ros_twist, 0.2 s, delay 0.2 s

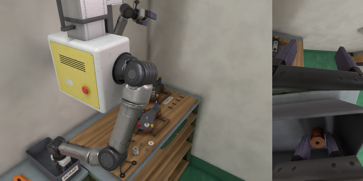R -180 119 45, 0 0 -100, 12 -99 0, 39. L 624 128 691, 82 -42 -39, -20 -85 49, 94. Base. Camera -518 -653 972, 68 53 -51, 61 -79 -1

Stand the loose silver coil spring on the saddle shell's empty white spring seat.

right_twist: {linear: {x: 0.000, y: 0.000, z: 0.047}, angular: {x: 0.00, y: 0.00, z: 0.00}}
right_gripper: {position: 0.046}
left_twist: {linear: {x: 0.000, y: 0.000, z: 0.000}, angular: {x: 0.00, y: 0.00, z: 0.00}}
left_gripper: {position: 0.094}
cmd_vel: {linear: {x: 0.000, y: 0.000}, angular: {z: 0.00}}
